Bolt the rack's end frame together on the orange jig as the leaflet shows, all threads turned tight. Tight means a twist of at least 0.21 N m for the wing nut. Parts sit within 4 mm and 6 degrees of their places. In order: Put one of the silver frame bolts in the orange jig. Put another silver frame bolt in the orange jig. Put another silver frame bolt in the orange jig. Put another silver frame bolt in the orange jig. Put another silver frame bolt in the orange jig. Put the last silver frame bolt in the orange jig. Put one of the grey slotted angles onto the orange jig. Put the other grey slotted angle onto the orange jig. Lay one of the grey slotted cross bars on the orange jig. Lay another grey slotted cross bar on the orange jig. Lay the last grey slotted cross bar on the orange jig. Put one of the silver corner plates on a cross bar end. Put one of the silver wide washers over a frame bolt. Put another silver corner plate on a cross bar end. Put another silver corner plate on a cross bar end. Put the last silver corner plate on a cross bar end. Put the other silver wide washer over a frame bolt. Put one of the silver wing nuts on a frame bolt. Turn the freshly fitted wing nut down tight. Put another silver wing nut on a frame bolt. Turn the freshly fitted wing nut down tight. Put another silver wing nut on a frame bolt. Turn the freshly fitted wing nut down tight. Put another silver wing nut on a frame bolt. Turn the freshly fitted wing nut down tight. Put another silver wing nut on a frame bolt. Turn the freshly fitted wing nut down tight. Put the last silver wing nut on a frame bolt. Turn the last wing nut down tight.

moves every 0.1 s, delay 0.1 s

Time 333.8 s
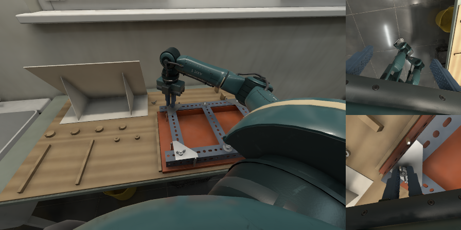C543 R497598374500600500585500447024e563560343 L392551219500600500520500598110e392530152 E461543

R500499500500468500500
R500500500500449501500
R500500500500442500500
R500500500500441500500
R500500500500441500500
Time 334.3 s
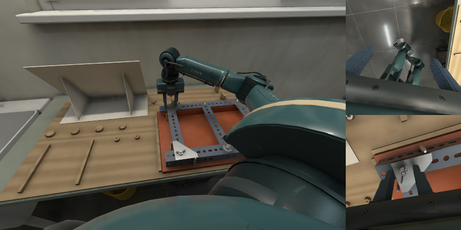C543 R497598374500600500595500532036e564558343 L392551219500600500520500598110e392530152 E461543

R500500500500441500500
R500499500500441500500
R500500500499441500500
R500500500499441500500
R500500500500441501500
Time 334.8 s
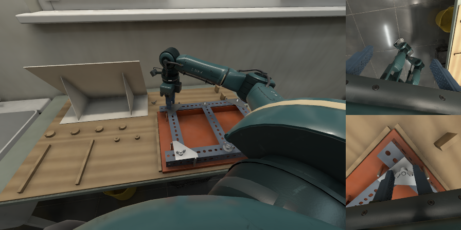C543 R497598374501600500512500599036e564556343 L392551219500600500520500598110e392530152 E461543

R500500500500441501500
R500500500500441500463
R500500500500441500500
R500500500500445500500
R500500500500466500500
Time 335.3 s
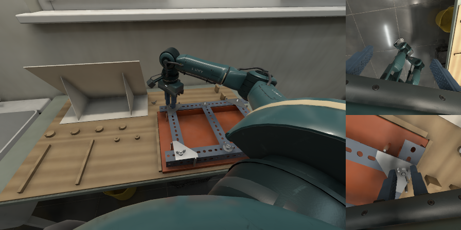C543 R497598374500600500417500556018e564555343 L392551219500600500520500598110e392530152 E461543

R500500500500488500500
hold
hold
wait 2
R500500500500525500500
R500500500500550500500
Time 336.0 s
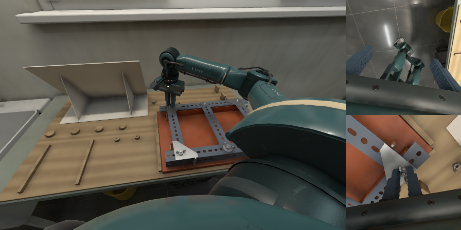C543 R497598374500600500414500551014e564555343 L392551219500600500520500598110e392530152 E461543

R500500500500558500500
R500500500500558500500
R500500500500559500500
R500500500500560500500
R500500500500559500500
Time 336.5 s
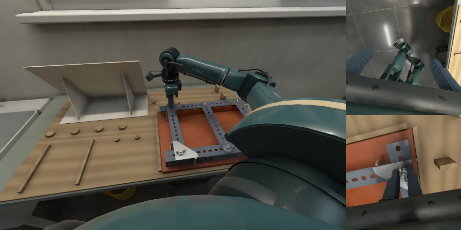C543 R497598374500600500507500600014e564557343 L392551219500600500520500598110e392530152 E461543

R500500499499559500500
R500500499499559500500
R500500499500560499500
R500500499500559499500
R500500499499559500500e500500500
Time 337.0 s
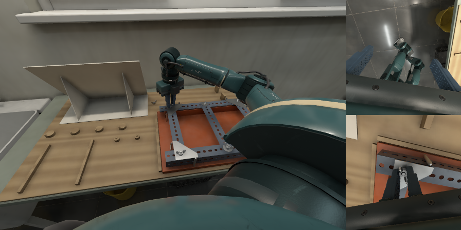C543 R497598374500600501593499537014e563559343 L392551219500600500520500598110e392530152 E461543

R500500499499559500500
R500500499500554500522
R499500499500527500500
R500500499500495500500
R500500500500468500500
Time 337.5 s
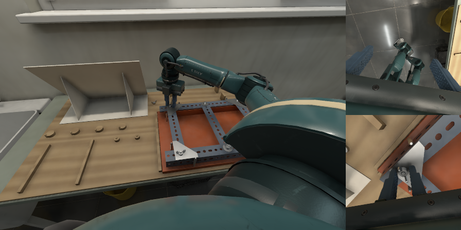C543 R497598374500600500592500461032e563559343 L392551219500600500520500598110e392530152 E461543

R500500501500450500500
R500500501500442500500
R500500500500441501500
R500500500500441501500
R500500499500441500500
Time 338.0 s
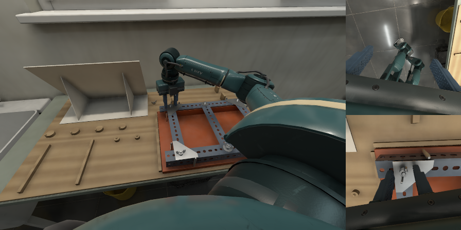C543 R497598374500600500584500554036e564557343 L392551219500600500520500598110e392530152 E461543

R500500500500441500500
R500500500500441500500
R500500500500441500500
R500500500500441500500
R500500500500441500500
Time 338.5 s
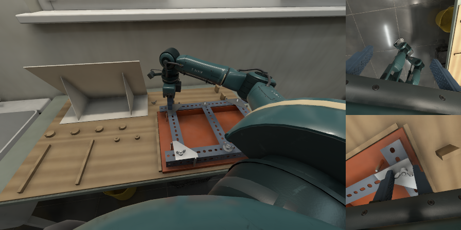C543 R497598374500600500488500599036e564555343 L392551219500600500520500598110e392530152 E461543

R500500500500441500463
R500499500500441501500
R500500500499445500500
R500500500500465500500
hold
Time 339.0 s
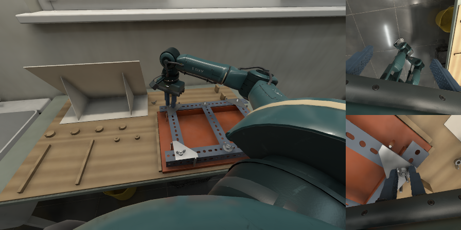C543 R497598374500600500408500539015e565554344 L392550219500600500520500598110e392530152 E461543

R500500500
R500500500500500500500
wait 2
R500500500500525500500
R500500500500550500500
R500500500500558500500
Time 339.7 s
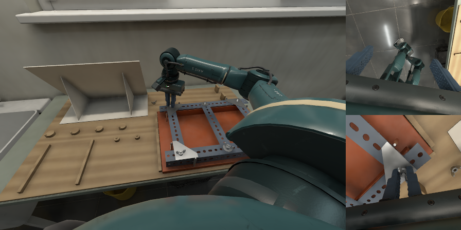C543 R497598374500600500419500558014e565555343 L392551219500600500520500598110e392530152 E461543

R500500500500559500500
R500500500500559500500
R500500500499559500500
R500500500499559500500
R500500499500559499500
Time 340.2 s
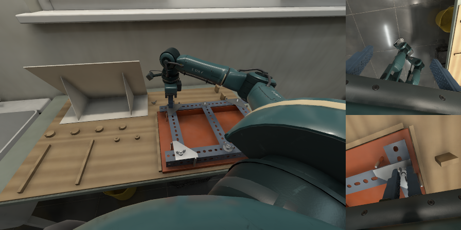C543 R497599374499600500516500599014e564557343 L392551219500600500520500598110e392530152 E461543

R500500499500560499500
R500500499500559500500
R500500499500559500500
R500500499499559500500
R500500499499559500500
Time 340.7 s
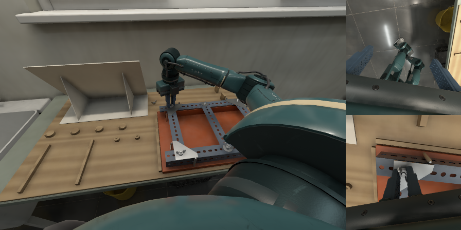C543 R497599374500600501596500528014e564559343 L392550219500600500520500598110e392530152 E461543

R500500499499554500523
R499500499500527500500
R500500499500496500500
R500500500500468500500
R500500501500449500500
